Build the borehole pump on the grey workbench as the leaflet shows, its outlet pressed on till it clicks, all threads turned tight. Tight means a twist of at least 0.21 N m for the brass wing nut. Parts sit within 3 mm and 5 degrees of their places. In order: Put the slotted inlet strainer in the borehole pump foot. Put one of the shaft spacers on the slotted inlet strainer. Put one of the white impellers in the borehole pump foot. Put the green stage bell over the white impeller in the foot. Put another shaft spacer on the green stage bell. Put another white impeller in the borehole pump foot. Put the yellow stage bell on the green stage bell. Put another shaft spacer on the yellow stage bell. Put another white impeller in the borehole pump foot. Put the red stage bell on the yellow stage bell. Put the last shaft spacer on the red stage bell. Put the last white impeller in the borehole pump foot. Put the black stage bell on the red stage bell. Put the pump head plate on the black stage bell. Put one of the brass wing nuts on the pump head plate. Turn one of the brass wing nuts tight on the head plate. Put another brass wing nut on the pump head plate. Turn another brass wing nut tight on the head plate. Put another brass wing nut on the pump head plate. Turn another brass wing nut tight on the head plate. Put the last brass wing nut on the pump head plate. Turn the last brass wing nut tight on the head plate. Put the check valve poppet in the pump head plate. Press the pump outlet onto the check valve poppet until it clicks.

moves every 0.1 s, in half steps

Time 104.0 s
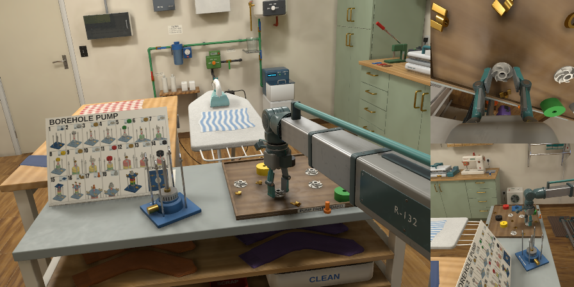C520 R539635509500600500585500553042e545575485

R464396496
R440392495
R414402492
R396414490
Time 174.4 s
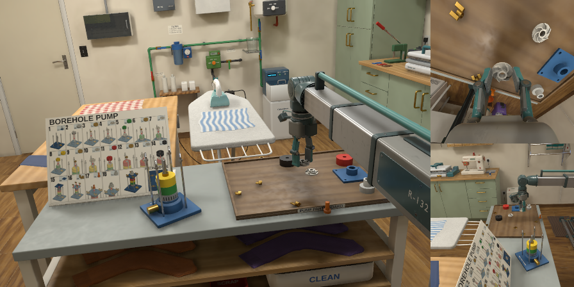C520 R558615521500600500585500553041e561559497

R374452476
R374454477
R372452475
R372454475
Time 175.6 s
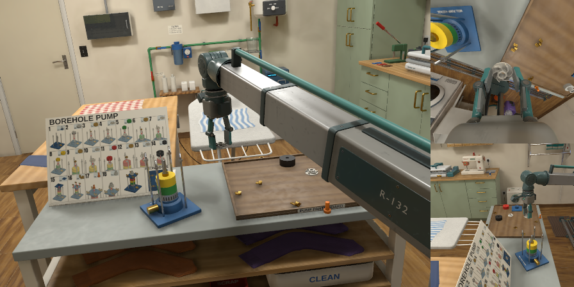C520 R494591510501600500585500553041e505539487

R370466475
R367476474
R368486474
R374496476
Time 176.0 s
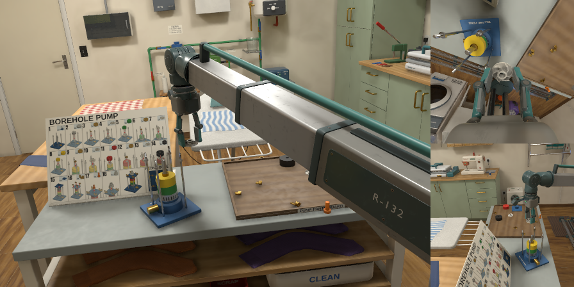C520 R472587506501600500585500553041e485534485

R386502478
R412504483
R439504489
R468502495
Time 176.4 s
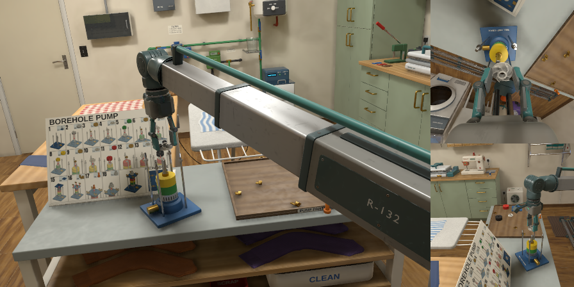C520 R456587503501600500585500553041e470534483

hold
hold
hold
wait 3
R500510500
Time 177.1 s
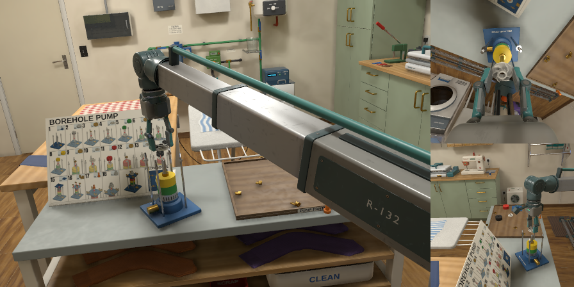C520 R455587502500600500585500553041e469535482

R500522500
R500538498
R500546500
R500544500
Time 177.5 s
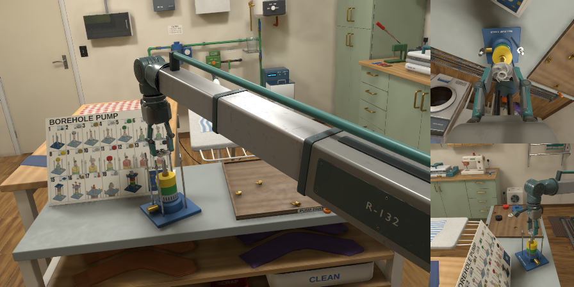C520 R455591502500600500585500553041e469539482

R500538500
R500534500
R500538500
R500546500
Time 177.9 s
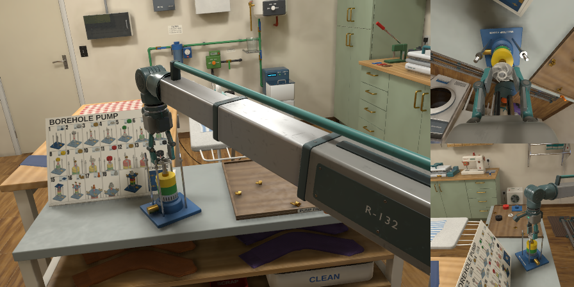C520 R455598502500600500585500553041e469545482

R500550500
R500544500
R500530500
R500518500
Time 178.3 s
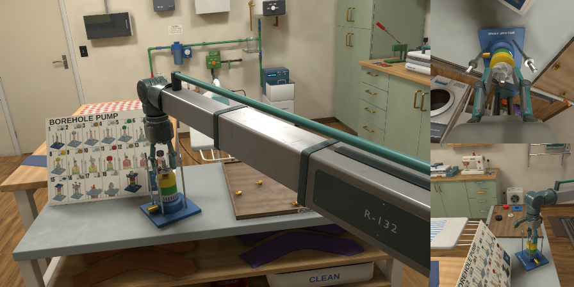C520 R455606502500600500585500553041e469551482

hold
hold
hold
R500500500500498500510
hold
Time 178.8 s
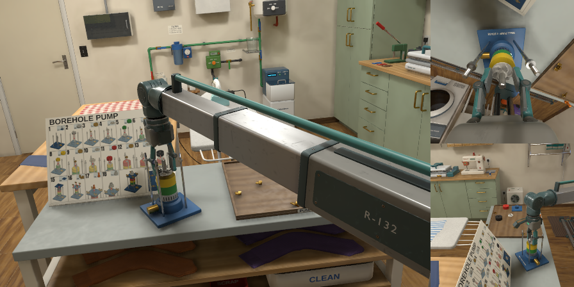C520 R455607502500600500585500553041e469552482

hold
hold
hold
hold
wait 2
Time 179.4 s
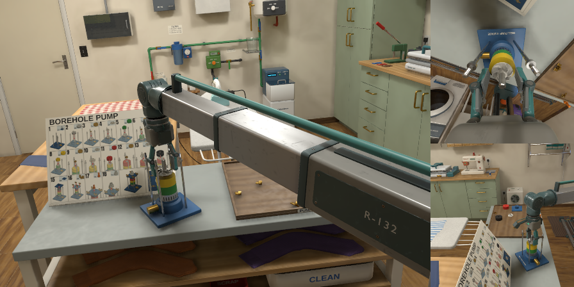C520 R455607502500600500584500554052e469552482

R500486500500502500520
R500468500
R500436500
R508410502
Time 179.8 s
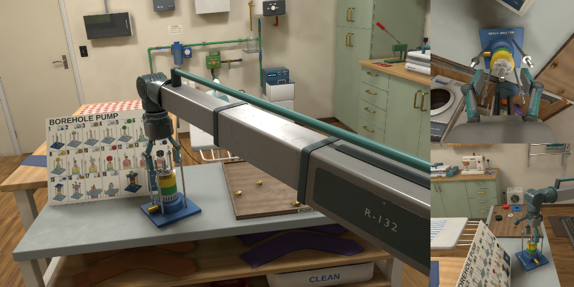C520 R455600502500600500585500553072e469548482

R534402513
R568412527
R600444540
R621474548
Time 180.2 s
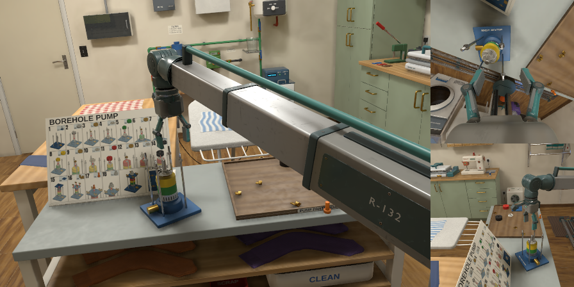C520 R463588506500600500585500553072e477535485

R630500552
R634514555
R634524555
R634530553
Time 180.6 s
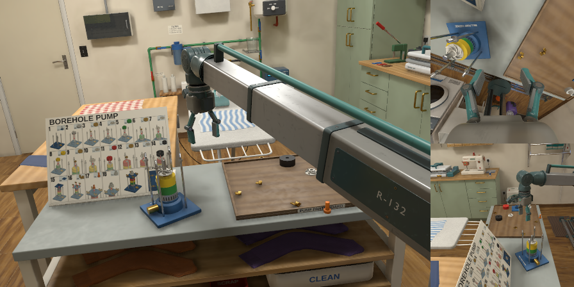C520 R485589514500600500585500553072e497536493

R632534552
R630536552
R630538552
R630538552
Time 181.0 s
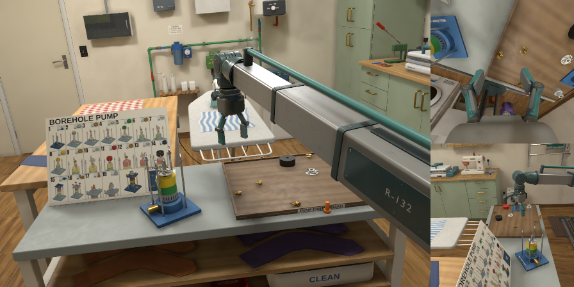C520 R510595524500600500585500553072e516541500

R632538552
R632536552
R632536554
R630536554
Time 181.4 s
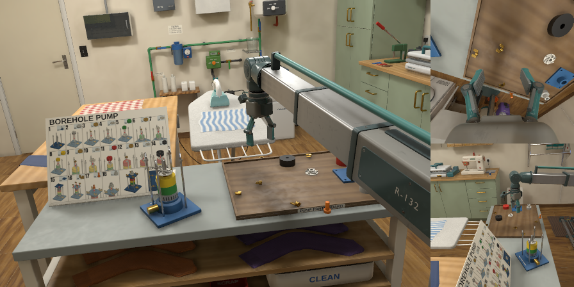C520 R532601533500600500585500553072e535547508

R630538552
R630536552
R632536552
R632536552
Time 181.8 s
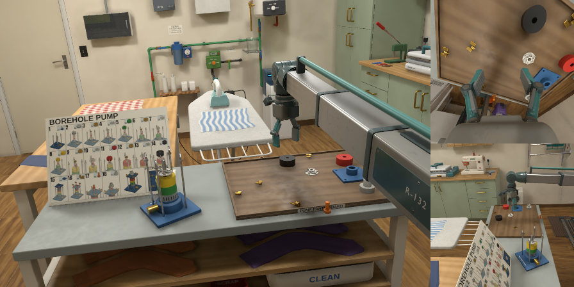C520 R554608542500600500585500553071e555552516

R632538552
R630538552
R630536552
R630538552
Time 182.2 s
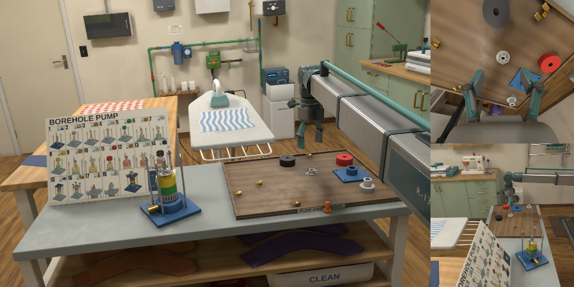C520 R575614550500600500585500553072e574558524

R632538552
R630536552
R624534551502498500500
R613532546
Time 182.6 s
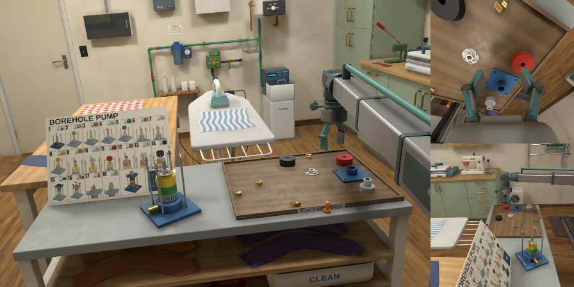C520 R597620559500600500584500554072e593563533

R589526535
R563518523
R532508513
hold
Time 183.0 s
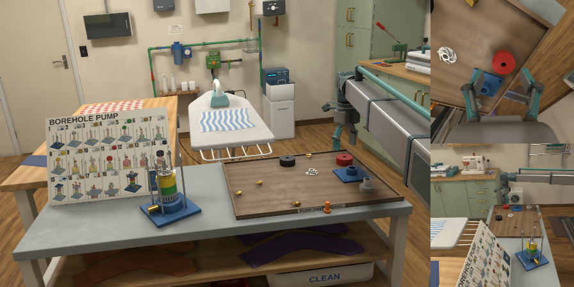C520 R607623563499600500584500554072e605566537

hold
hold
R500500500
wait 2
R500508500
R500518500
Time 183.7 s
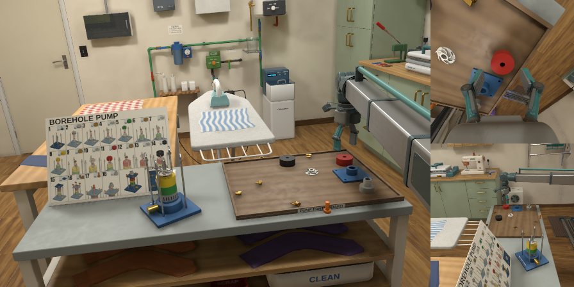C520 R607623563500600500584500554071e605566538

R500530500
R500540502
R500544500
R500544500
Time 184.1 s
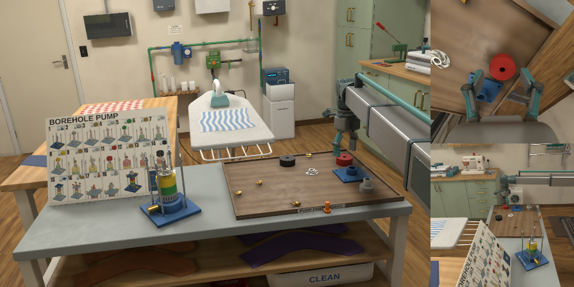C520 R607629563500600501584500554071e605572538

R500538500
R500528500
R500518500
hold
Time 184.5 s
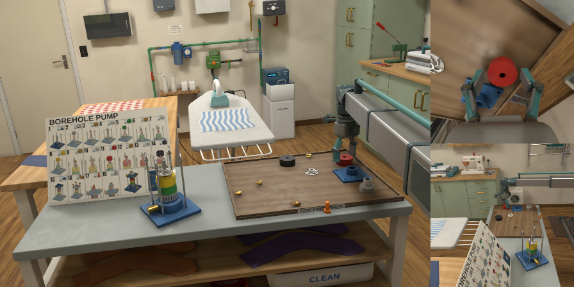C520 R607634563500600501584500554072e605576538

hold
hold
R500500500498500500482
hold
hold
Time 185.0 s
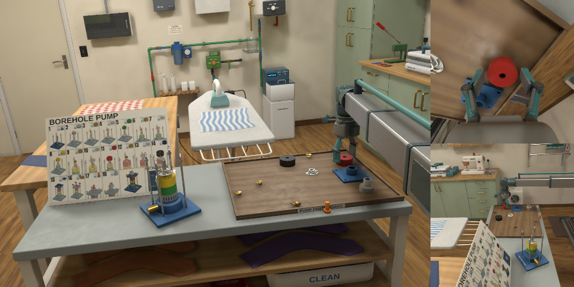C520 R607634563500600500584500554069e605577538

hold
hold
hold
hold
R500500500500500500495
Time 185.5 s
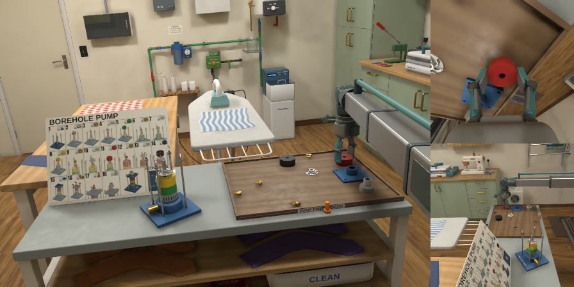C520 R607634563500600500584500554057e605577538

hold
hold
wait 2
R500488500
R500470500
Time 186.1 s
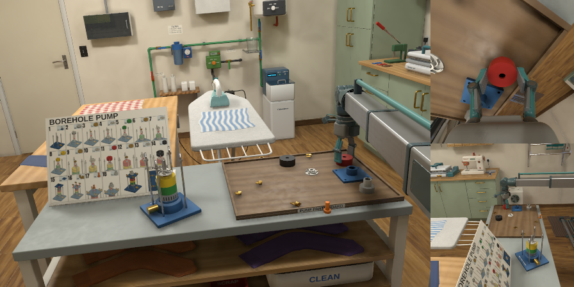C520 R607634563500600500584500554056e605577538

R494438499
R483412492
R457402483
R427408470
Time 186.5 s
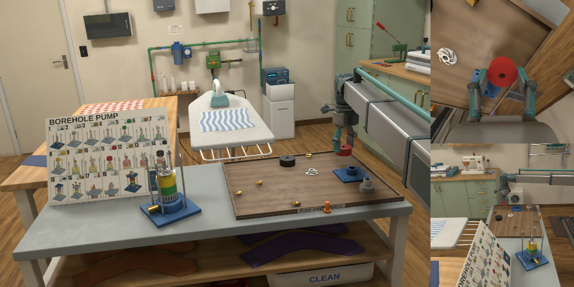C520 R605622562500600500584500554056e603566537

R398426458
R381446452
R374458449
R372464448
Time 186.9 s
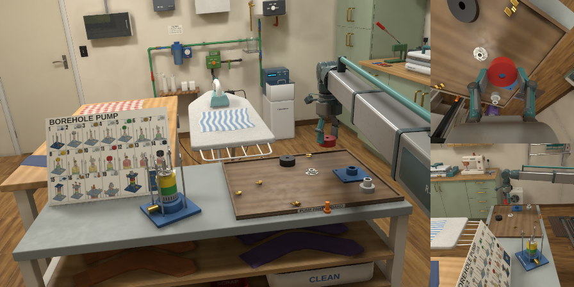C520 R587611555500600500584500554056e586556530

R370466448
R370466448
R370464448500500500500
R370466446
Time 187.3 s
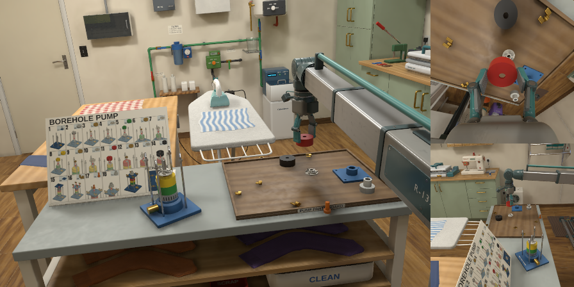C520 R565606546500600500584500554056e567551521

R372466446
R372466446
R372464448
R370464448
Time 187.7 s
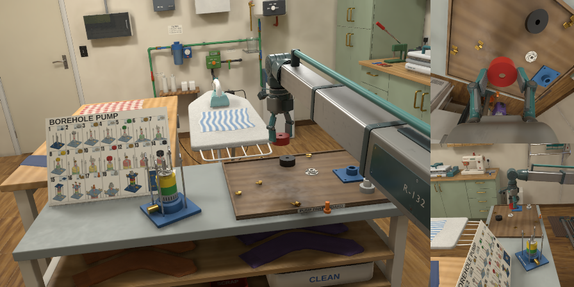C520 R544600537501600500584499554056e548546513

R370466448
R370466448
R370466448
R372464448
